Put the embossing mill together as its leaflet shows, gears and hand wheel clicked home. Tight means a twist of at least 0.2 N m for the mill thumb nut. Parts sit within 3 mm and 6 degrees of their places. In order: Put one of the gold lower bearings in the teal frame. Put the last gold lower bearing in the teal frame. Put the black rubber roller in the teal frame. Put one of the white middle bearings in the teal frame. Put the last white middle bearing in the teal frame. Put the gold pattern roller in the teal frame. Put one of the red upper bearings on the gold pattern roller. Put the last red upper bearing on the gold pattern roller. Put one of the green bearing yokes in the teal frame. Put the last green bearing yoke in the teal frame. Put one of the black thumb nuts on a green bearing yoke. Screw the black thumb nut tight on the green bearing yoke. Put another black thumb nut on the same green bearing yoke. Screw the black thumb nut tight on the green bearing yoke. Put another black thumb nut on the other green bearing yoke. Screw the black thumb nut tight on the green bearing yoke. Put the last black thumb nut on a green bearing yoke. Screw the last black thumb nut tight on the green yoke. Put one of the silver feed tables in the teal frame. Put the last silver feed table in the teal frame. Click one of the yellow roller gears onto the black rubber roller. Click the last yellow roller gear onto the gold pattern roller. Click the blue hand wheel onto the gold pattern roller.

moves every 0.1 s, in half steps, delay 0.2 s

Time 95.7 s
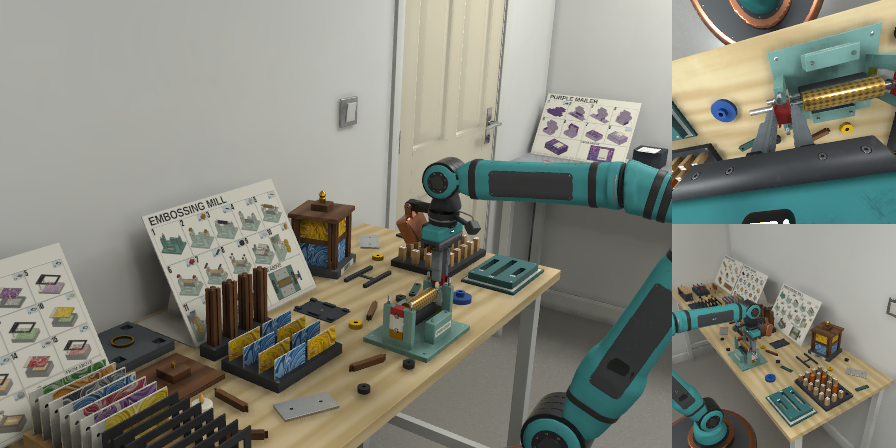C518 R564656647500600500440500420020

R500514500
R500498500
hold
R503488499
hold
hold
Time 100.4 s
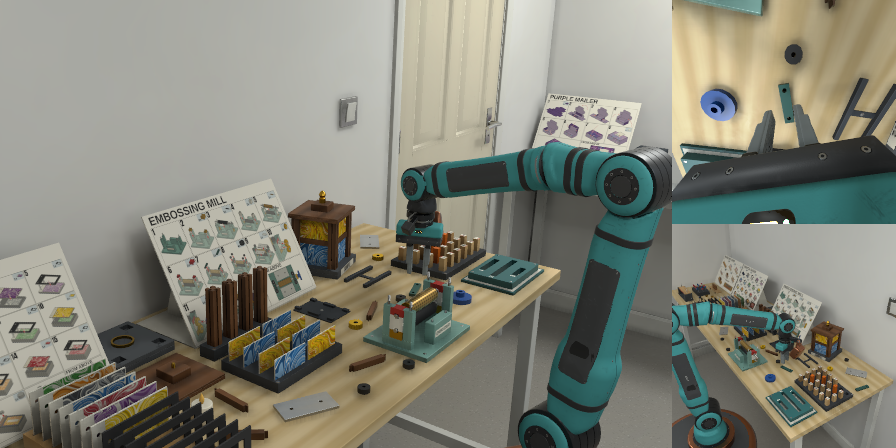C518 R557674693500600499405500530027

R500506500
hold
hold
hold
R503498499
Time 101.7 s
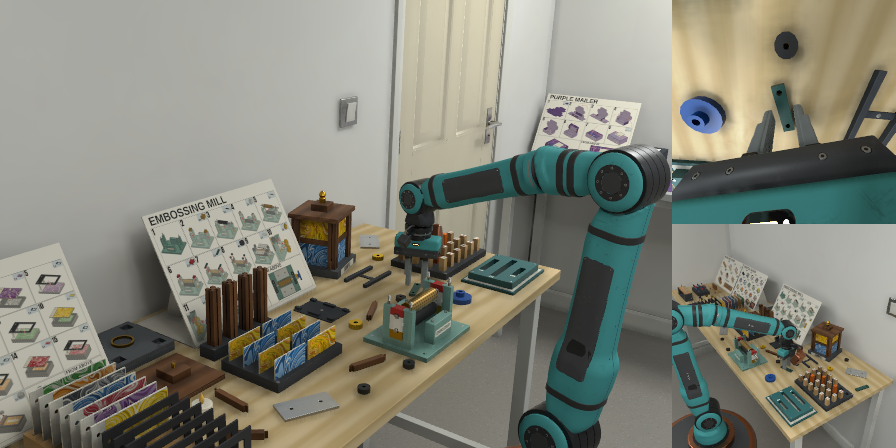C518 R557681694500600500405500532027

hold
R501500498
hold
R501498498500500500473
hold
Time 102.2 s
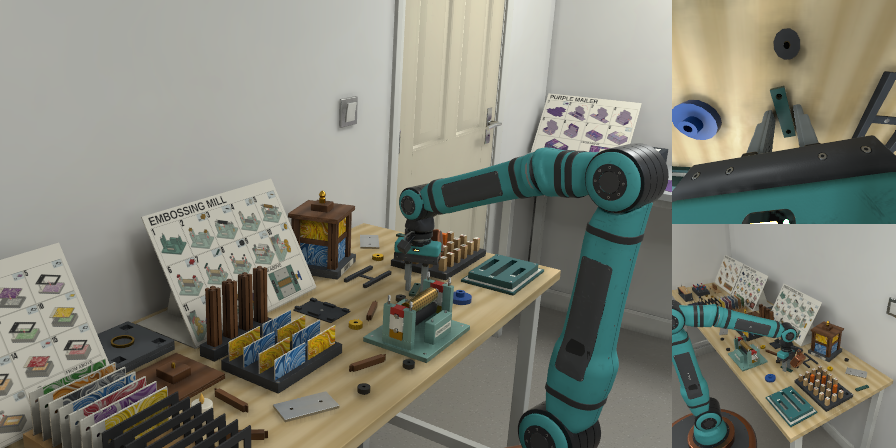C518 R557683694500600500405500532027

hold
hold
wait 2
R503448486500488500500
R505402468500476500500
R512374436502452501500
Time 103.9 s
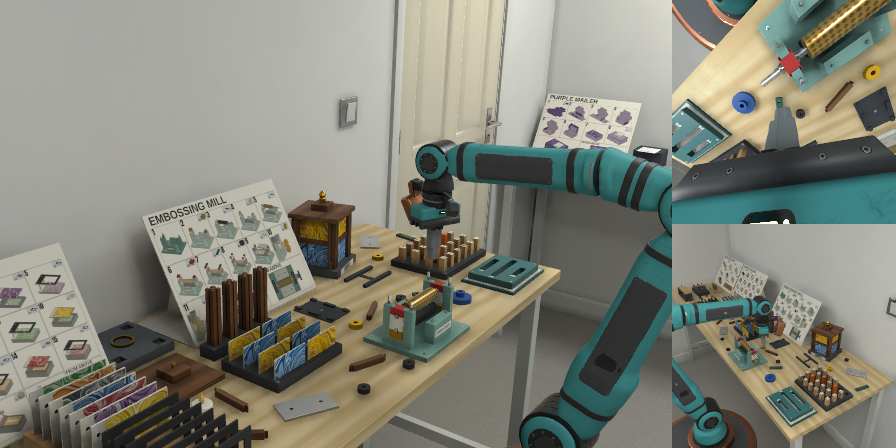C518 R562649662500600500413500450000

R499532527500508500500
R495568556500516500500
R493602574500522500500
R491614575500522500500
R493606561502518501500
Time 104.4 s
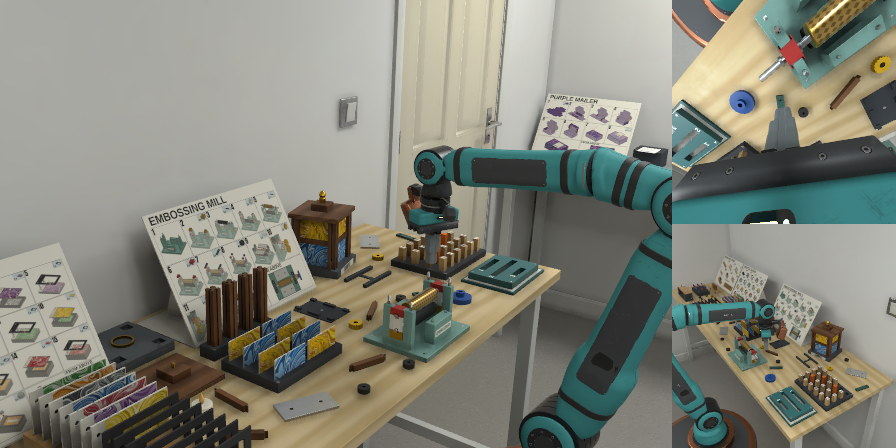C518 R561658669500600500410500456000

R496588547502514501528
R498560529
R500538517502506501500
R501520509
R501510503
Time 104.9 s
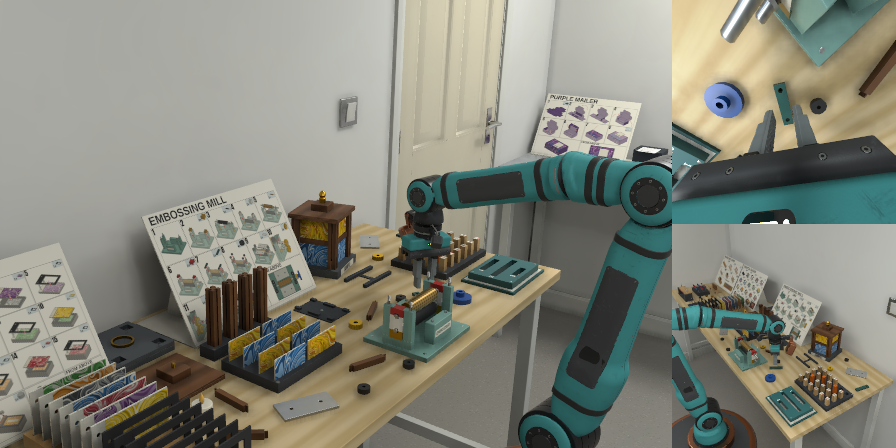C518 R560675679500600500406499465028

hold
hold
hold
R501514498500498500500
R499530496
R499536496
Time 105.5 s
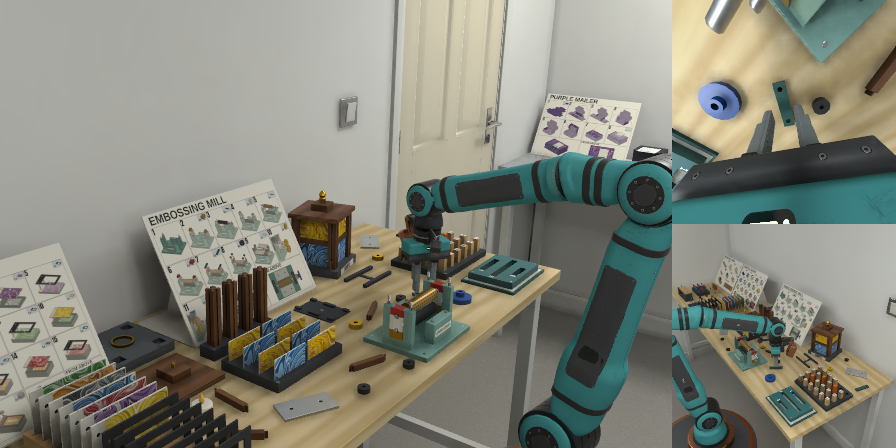C518 R560677679499600500406500465028

R501530498
R501518498
R503510499
hold
hold
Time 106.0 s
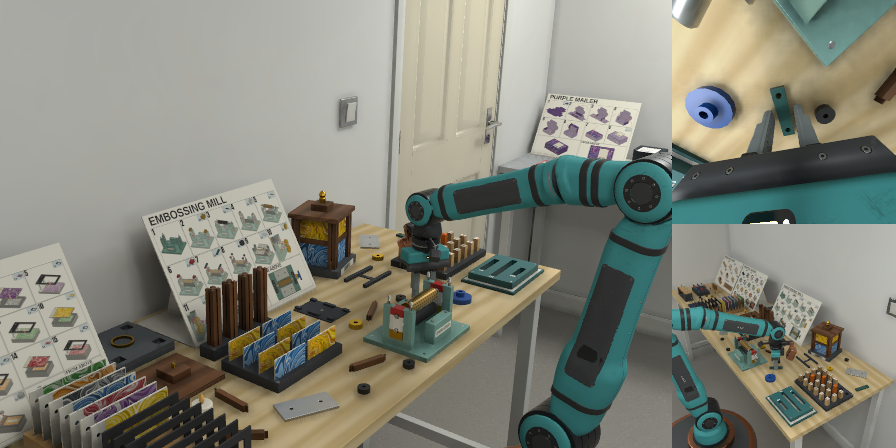C518 R559683679500600500406500465028

hold
R501498498500500500472
hold
hold
hold
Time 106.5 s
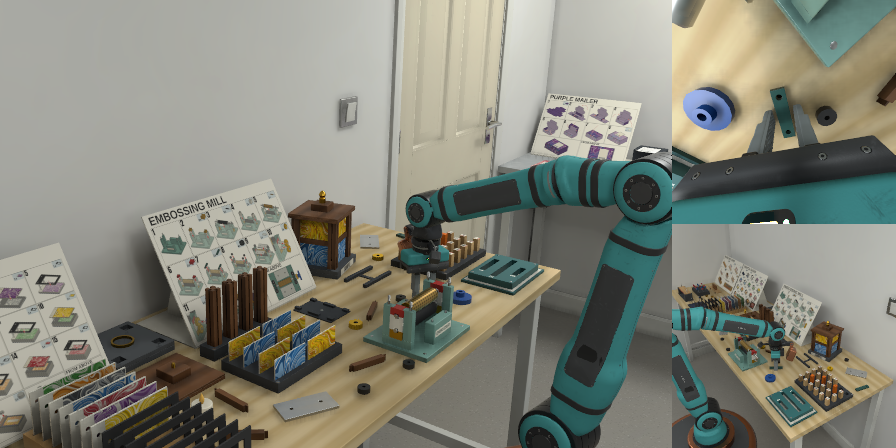C518 R559683679500600500406500465017

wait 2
R501450498
R502402494500498500500
R505364480500490500500
R508358465500482500500
R511368438500468500500
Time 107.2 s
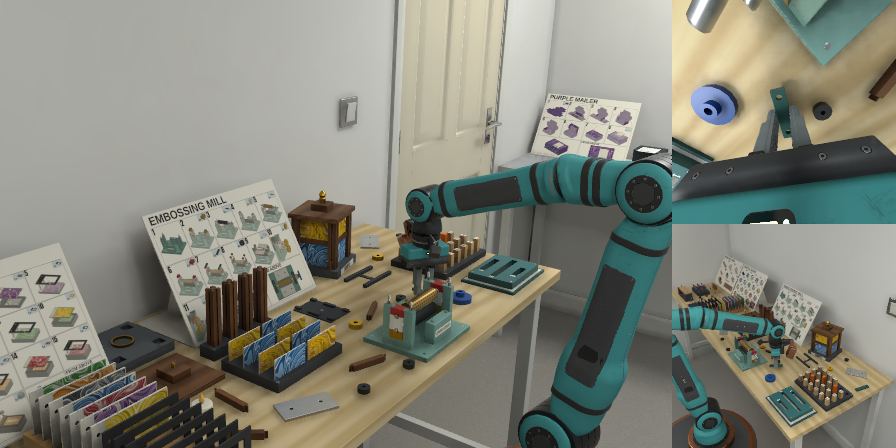C518 R559671678500600500407500463017

R514386412500454500500
R517412385500442500500
R520440371498434499500
R518474383498440499500
R515502408498452499500
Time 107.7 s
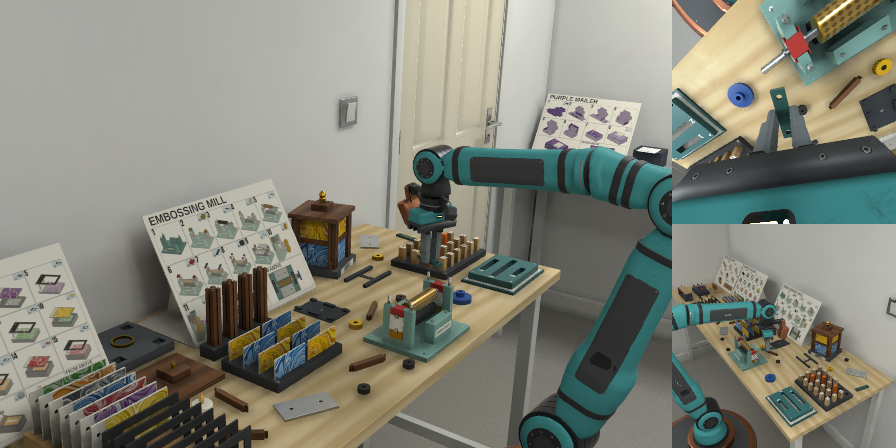C518 R562650663500600501421500439017

R510518442498470499500
R507522468
R502516488
R501510496
R501504498
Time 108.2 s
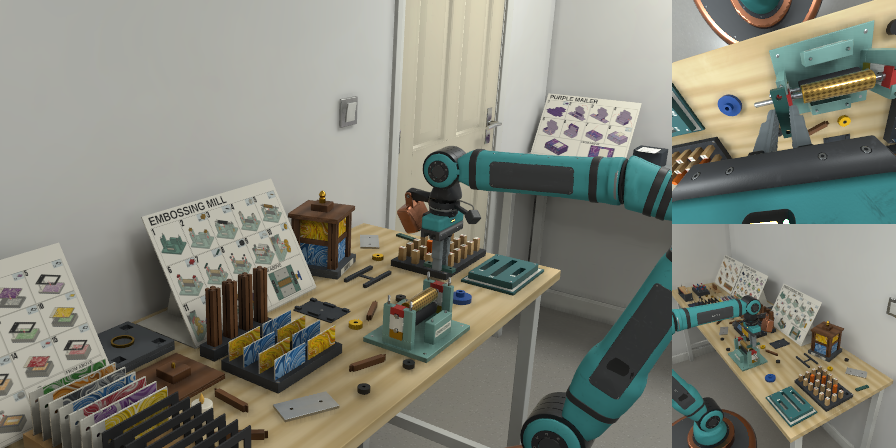C518 R564651648500600500440500420017

hold
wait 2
R500500500
R500502500
R500506500
R502508501
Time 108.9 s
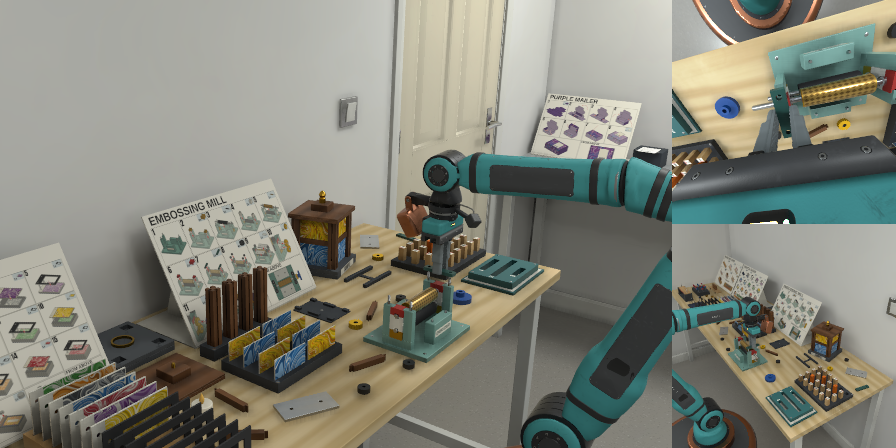C518 R564652648500600500440500420017

R503510499
R503510499
R501512498
R500512500
R500512500
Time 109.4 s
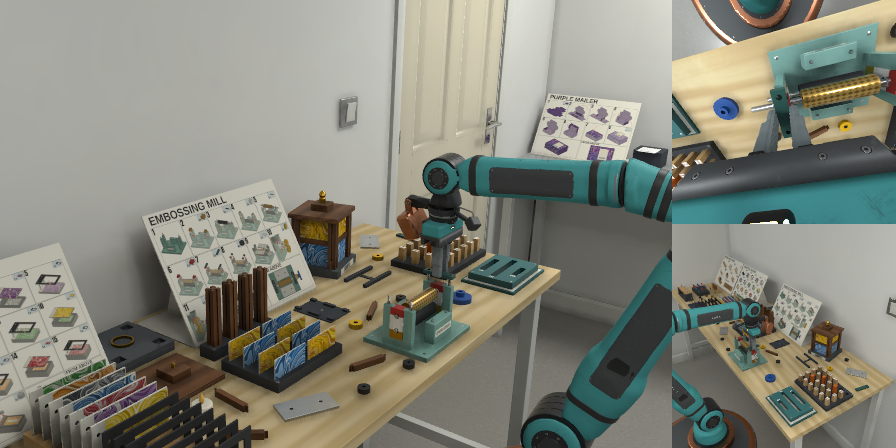C518 R564654648500600500440500420017

R502512501
R503512499
R501512498
R500510500
R500506500
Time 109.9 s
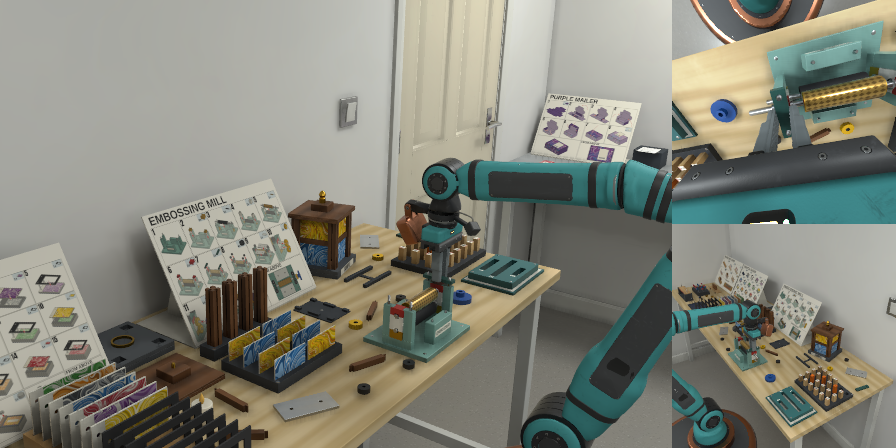C518 R564657648500600500440500420017

hold
hold
hold
hold
R503500499500500500510
hold
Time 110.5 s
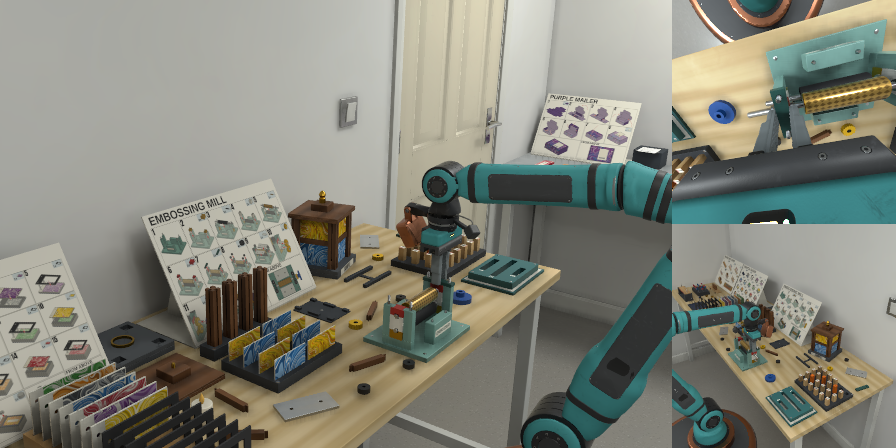C518 R564658648500600500440500420017

hold
hold
R501486504
R500462511
R500446523
R501444539
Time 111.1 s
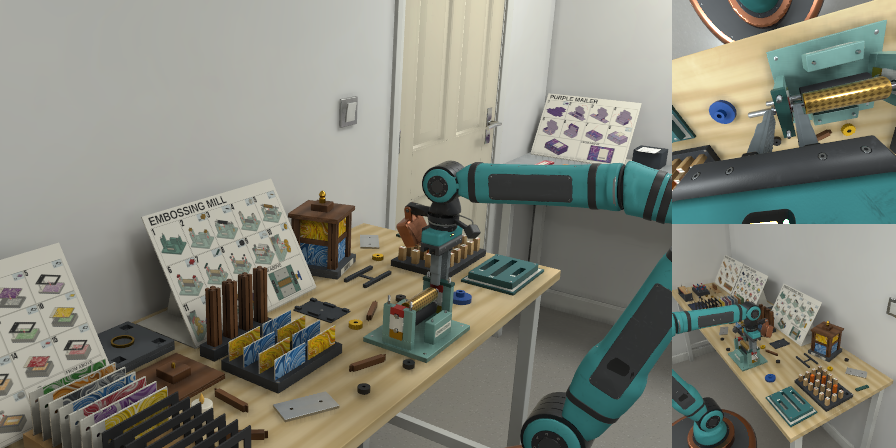C518 R564657648500600500440500420027

R500456568500502500500
R500470602500504500500
R498486631
R499502648500506500500
R501510655
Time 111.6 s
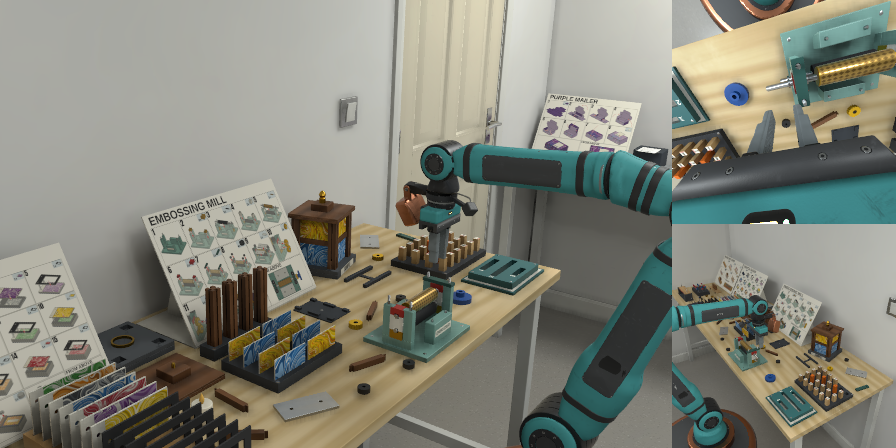C518 R563648666500600500438499421027

R502516656500506500500
R502518656
R501518655503506499500
R501520653
R501518653503506499500
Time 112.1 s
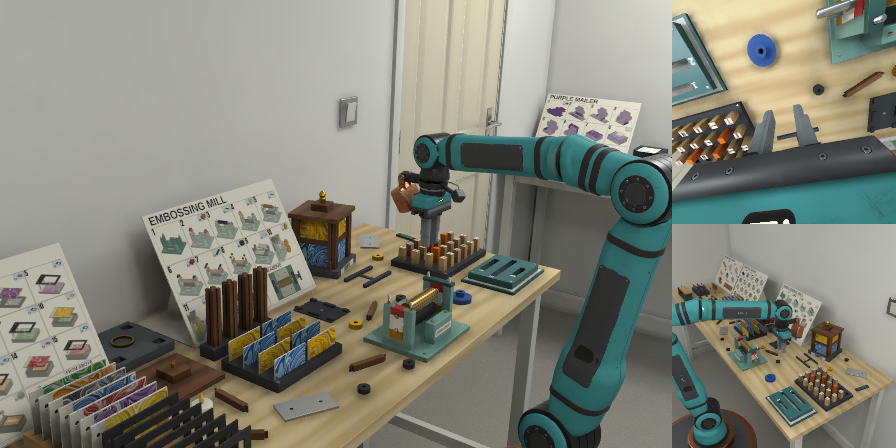C518 R563651695499600499436499424027

R501518653
R501518655503506499500
R501518655
R501518655502506501500
R501518653
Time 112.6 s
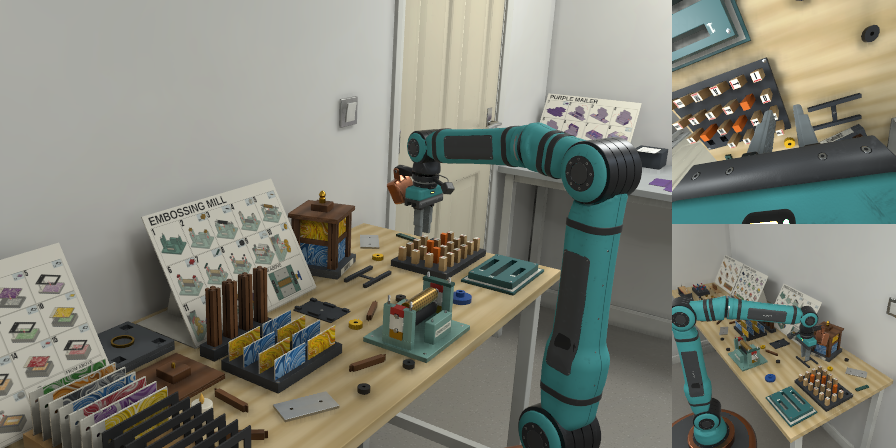C518 R563655730500600499433499426027

R499518652502506501500
R499518652
R499518652503506499500
R499520652
R499522652503504499500
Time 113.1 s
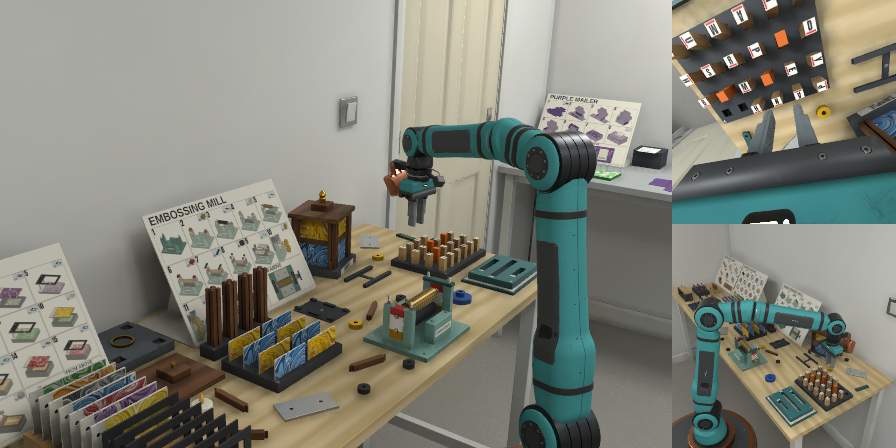C518 R563659759499600499430499428027

R499530648502504501500
R500546640502506501500
R499560616
R500568585
R500560549
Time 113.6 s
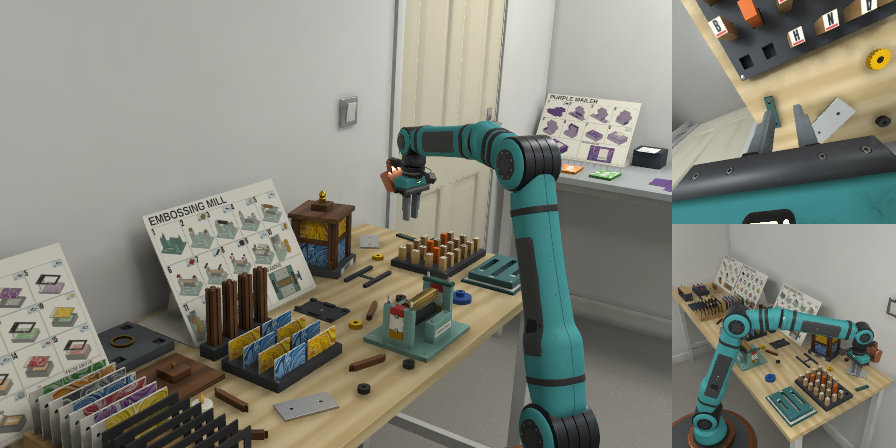C518 R563669791499600499427499431027

R501544522
R500526506
R500514500
hold
hold
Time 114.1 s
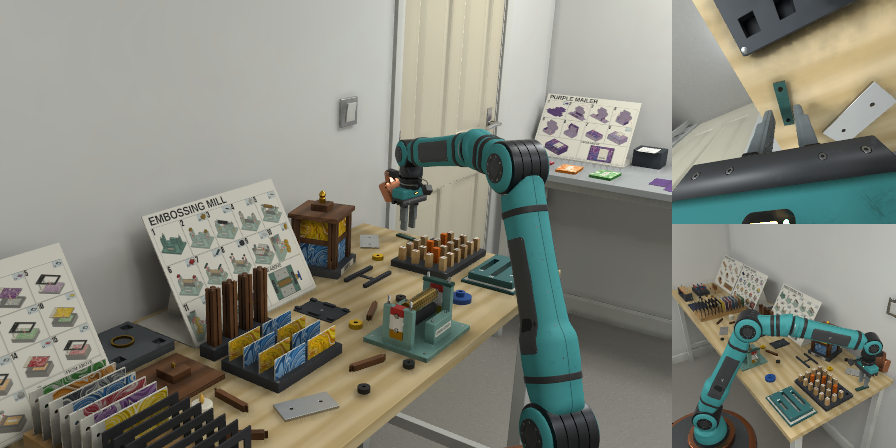C518 R562677796500600500427500431027

R501498498
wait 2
R501512496
R501526496
R501534496
R501528498
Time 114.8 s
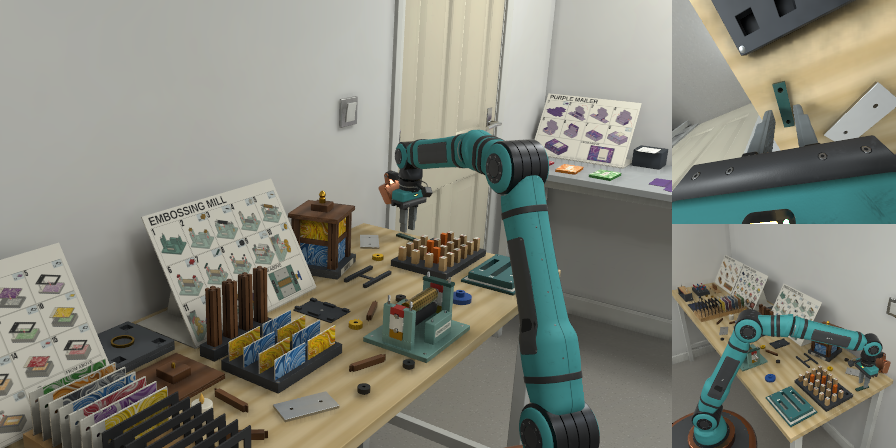C518 R562679795500600500427500431027

R501518498
hold
R501502498
hold
R501498496500500500473
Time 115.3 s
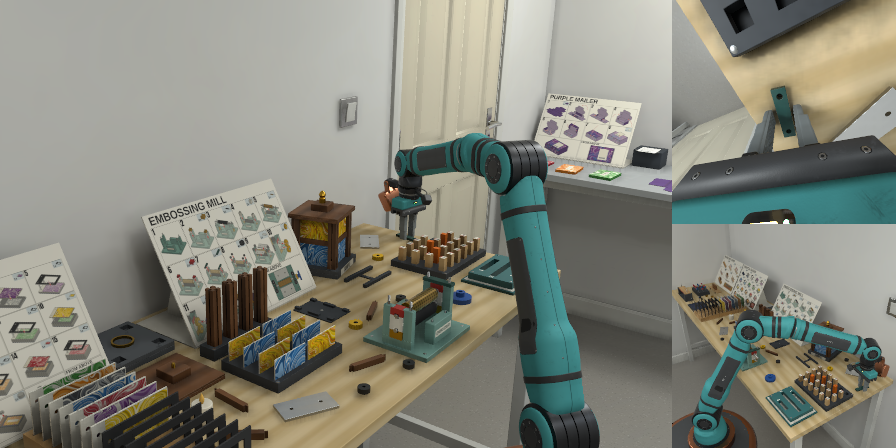C518 R562683796500600500427500431027

hold
hold
R501496498
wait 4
R499494496
hold
hold
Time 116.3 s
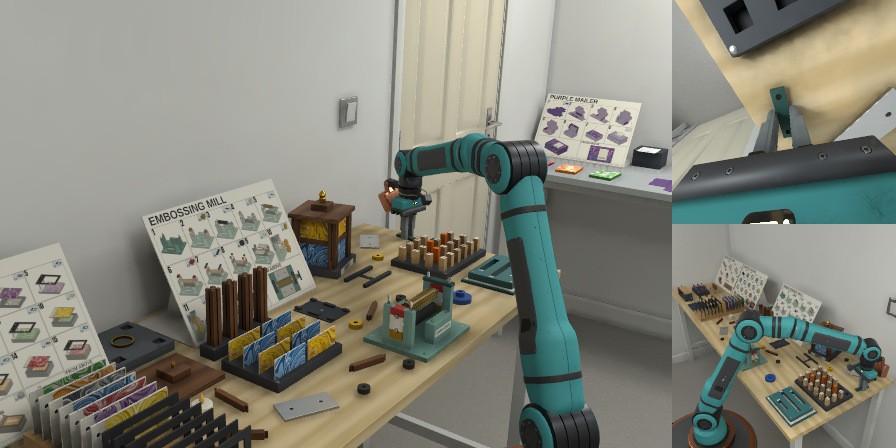C518 R562683795500600500427500431017

R501496498
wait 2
R500446487
R498400470
R494374434
R488388400500498500500
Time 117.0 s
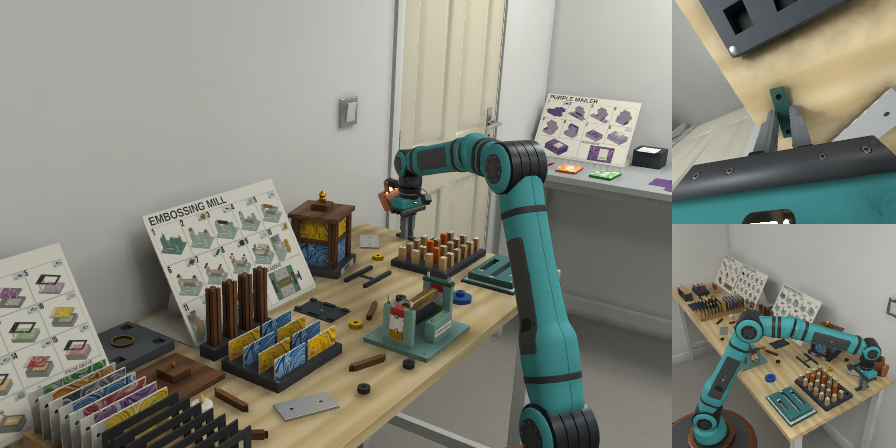C518 R562680795500600500427500431017

R484418371500496500500
R480446353
R481468343498496499500
R479478338498496499500
R481482338498494499500
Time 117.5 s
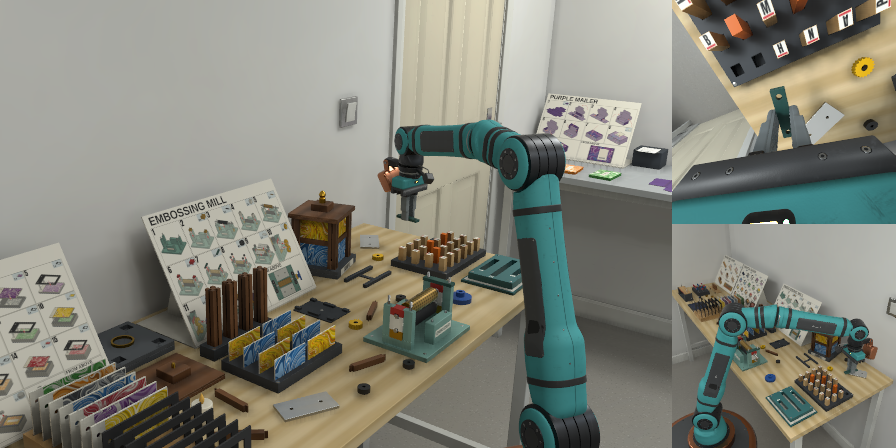C518 R559661772500600501429500430017

R479482336
R479482336499496502500
R479482336499496502500
R481482336499496502500
R479484336498496499500
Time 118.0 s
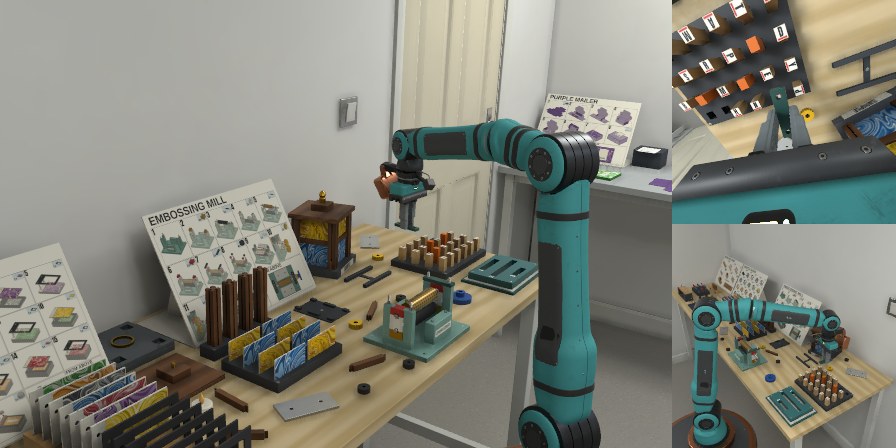C518 R555658739500600501431500428017

R479484336498496499500
R479484338498496499500
R479482338499496502500
R479482336499496502500
R479482336497496501500
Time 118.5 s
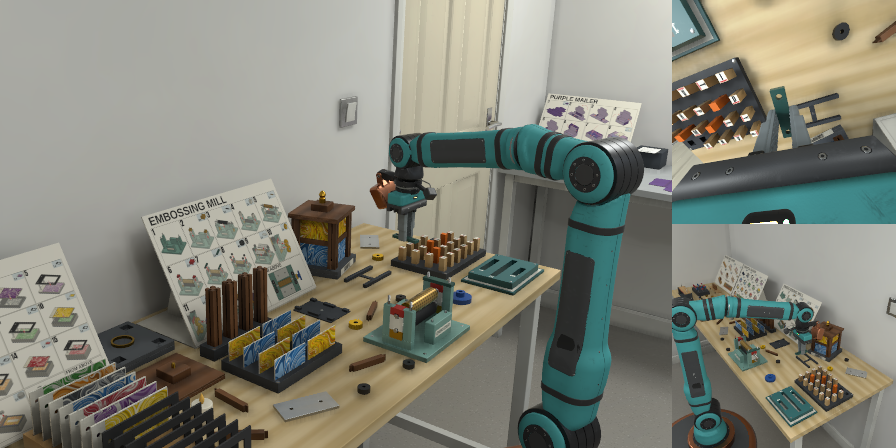C518 R550655706501600501433501426017

R481482336497494501500
R481484338
R481484338497496501500
R479484338497496501500
R479484338498496499500
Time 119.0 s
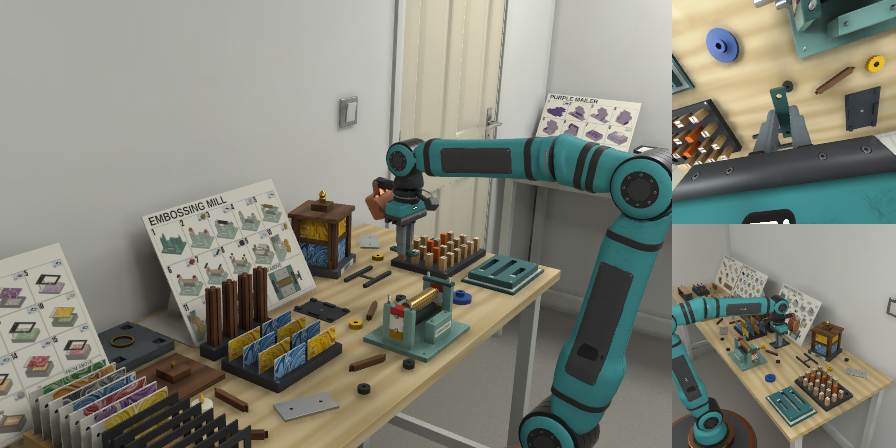C518 R546651669500600501436501423017

R479482338498496499500
R479484338497496501500
R481486338497496501500
R481490343497496501500
R483500362497496501500
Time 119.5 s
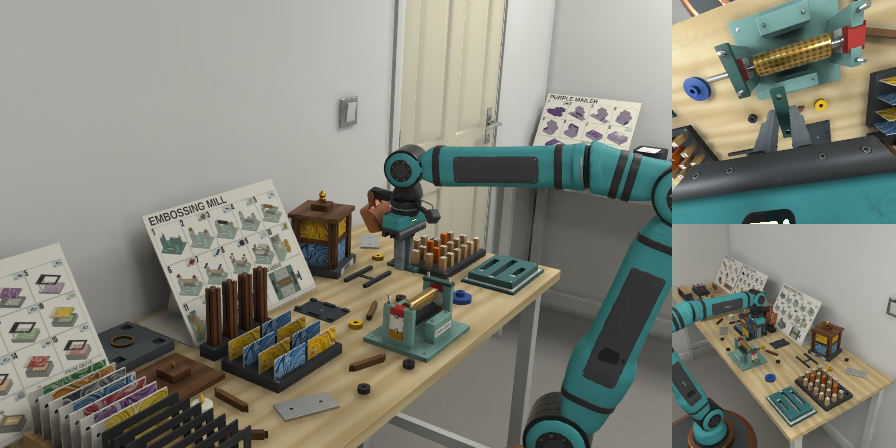C518 R541649639500600501438501422017

R485510387
R491516423
R495518454498498499500
R499514478
R499508491
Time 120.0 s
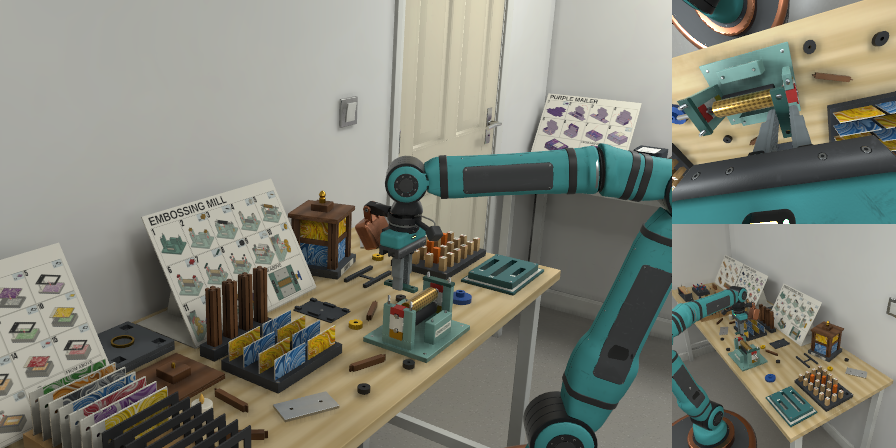C518 R538650615500600501440500420017

hold
hold
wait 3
R502500501
hold
hold
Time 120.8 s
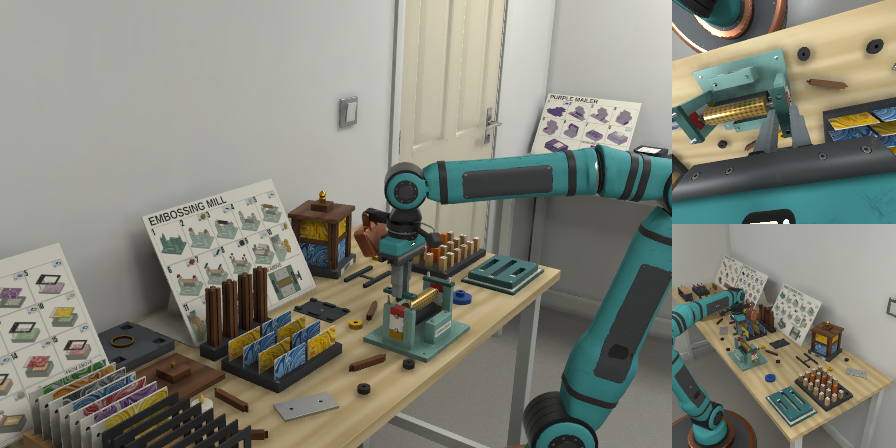C518 R538652613500600500440500420017

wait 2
R503500499
R504502499
R504506499
R503508499
R502510501
R502512501
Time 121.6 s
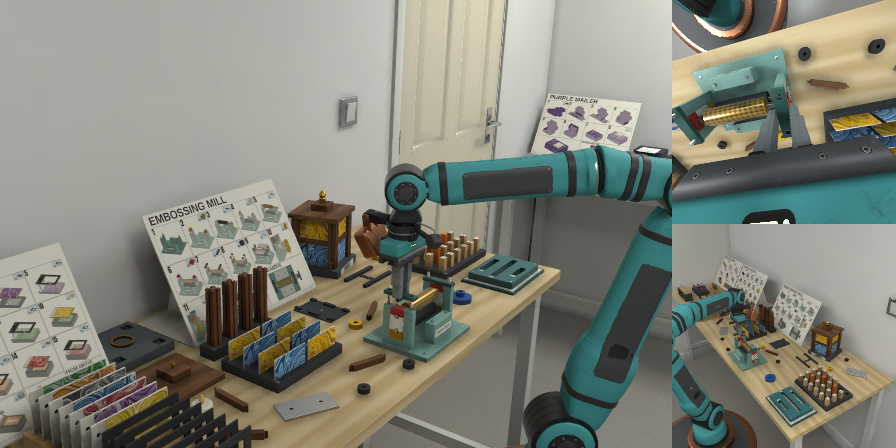C518 R538653614500600500440500420017

R502512501
R503512499
R503512499
R503512499
R501512498
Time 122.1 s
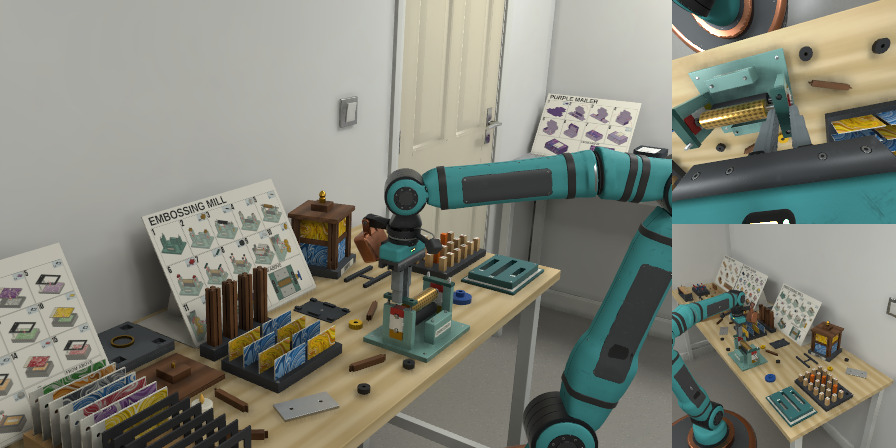C518 R538656614500600500440500420017

R501512498
R501512498
R501498498
hold
hold
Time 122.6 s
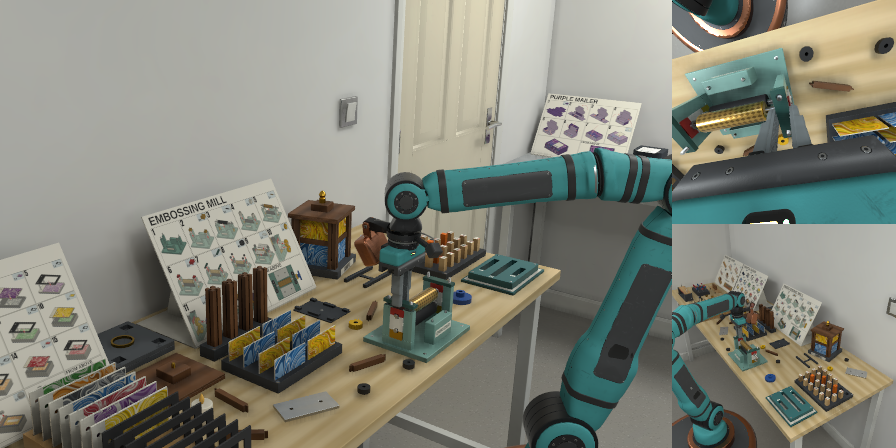C518 R538658614500600500440500420017

hold
hold
R502498501
hold
hold
R503500499
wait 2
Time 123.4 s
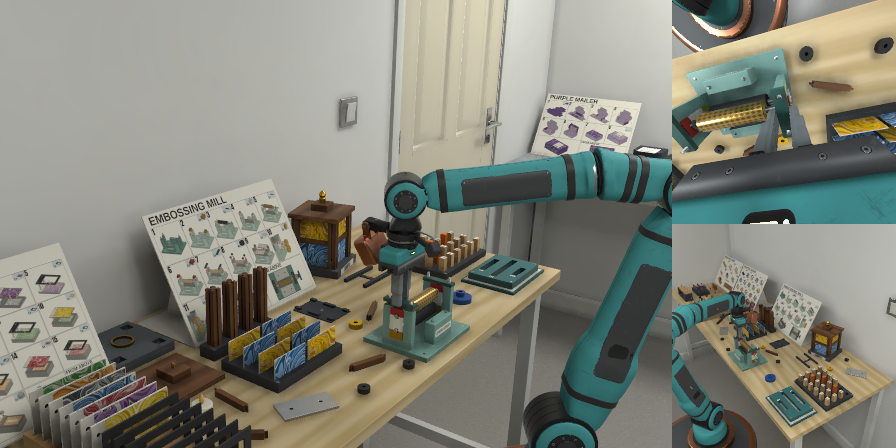C518 R538657614500600500440500420017

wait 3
R502500501
R502504501
R503506499
R503506499
hold
hold
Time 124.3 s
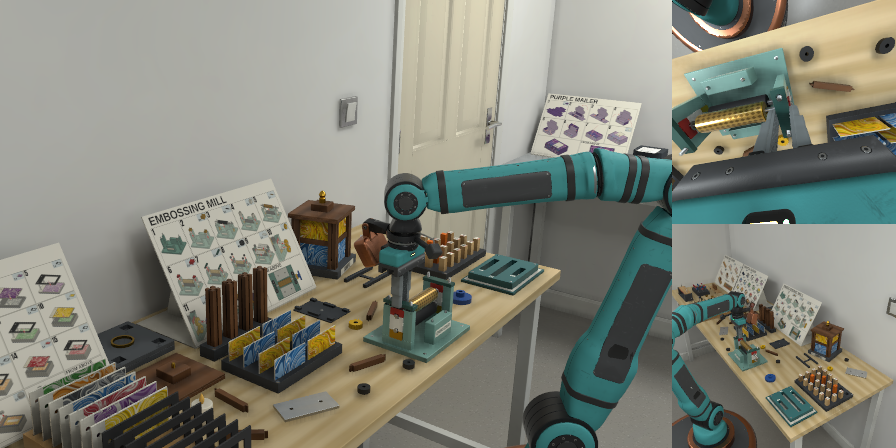C518 R538658614500600500440500420017

hold
hold
R501500498499500502510
hold
hold
R502498501500500500500
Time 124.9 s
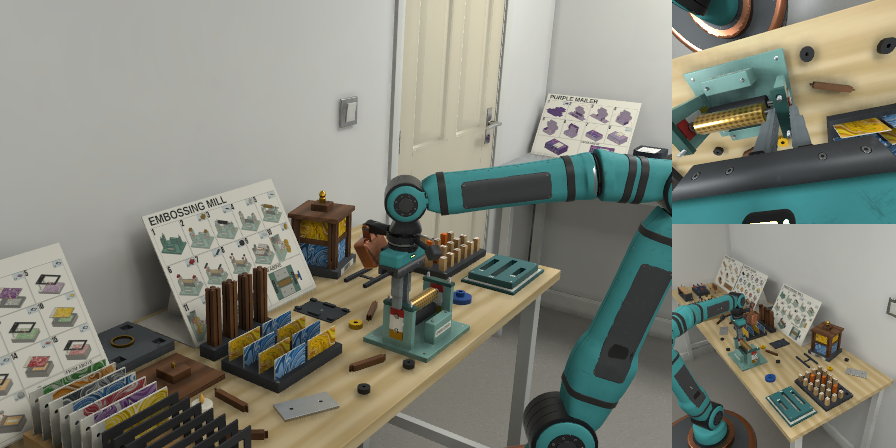C518 R538658614500600500440500420027

R503480497500490500500
R505442487500472500500
R507422475500448500500
R508432465500428500500
R510460459500414500508
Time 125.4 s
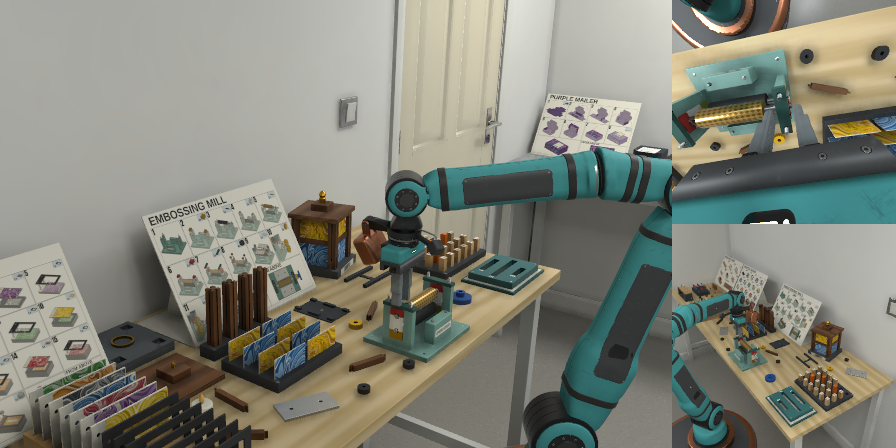C518 R539650611500600500456500410027

R511486457500410500500
R511498457500408500500
R509504457500408500500
R509512457500406500500
R509522457500406500500
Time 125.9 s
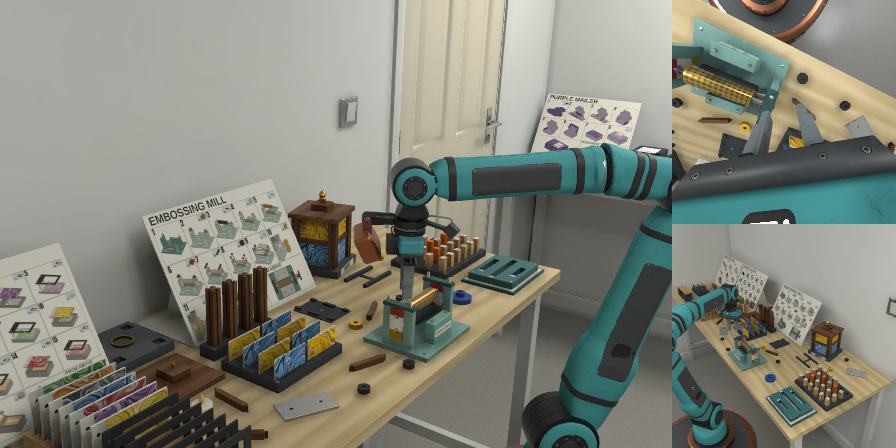C518 R540648603500600501519501402035

R510546459498410499500
R510580461498416499500
R508608467498430499500
R505622479500454500500
R504608489500476500500
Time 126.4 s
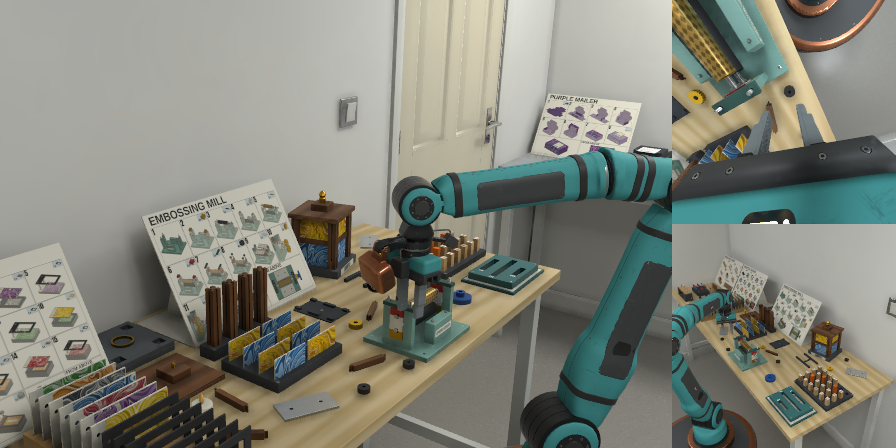C518 R542659595500600500569500427035

R504574495
R503542499
R503518499
hold
hold
